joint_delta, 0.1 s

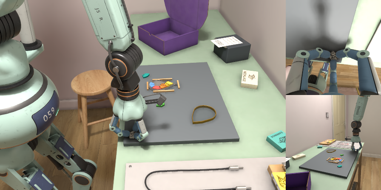R joints 6 34 125 3 14 90, 374 -41 21, 1 0 -100, -15 -99 0, 18, tips 0 -17 133, 15 8 133, -15 9 133. Torso joints 291. Base. Camera 559 -568 570, -22 78 -59, 97 23 -6

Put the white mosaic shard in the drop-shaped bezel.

R499486504498510498485t500503498i494498496m506497496
